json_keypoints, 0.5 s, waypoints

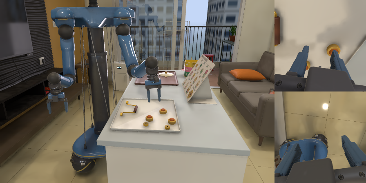R 451 -271 788, 5 0 -100, 0 -100 0, 94. L 650 332 899, 18 4 -98, 17 98 8, 51. Base. Camera 1761 34 1361, -93 16 -34, 17 98 -1
{"right": {"points": [445.4, -271.1, 907.7, 451.3, -214.4, 787.7, 451.5, -328.4, 788.0]}, "left": {"points": [627.8, 326.7, 1016.4, 656.1, 366.6, 901.3, 643.8, 297.2, 895.8]}, "base": [0.0, 0.0, 0.000]}

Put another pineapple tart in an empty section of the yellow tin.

{"right": {"points": [446.1, -272.0, 907.3, 451.7, -214.7, 787.6, 451.9, -328.7, 787.3]}, "left": {"points": [695.8, 295.4, 1010.5, 700.6, 330.3, 890.5, 691.9, 260.1, 890.6]}, "base": [0.3, -0.2, 0.000]}
